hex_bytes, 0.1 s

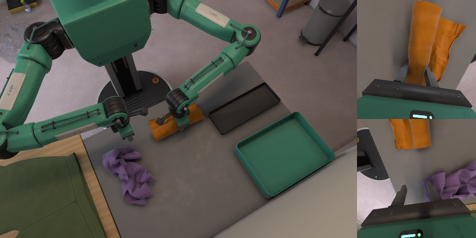R -228 918 367, -1 100 0, 45 1 -89, 54. L -17 989 439, 0 100 0, -46 0 89, 42. Base. Camera 1767, -2 91 42, 100 2 0

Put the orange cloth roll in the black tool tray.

80080080080080080082D80780280C800800800A4E800800800
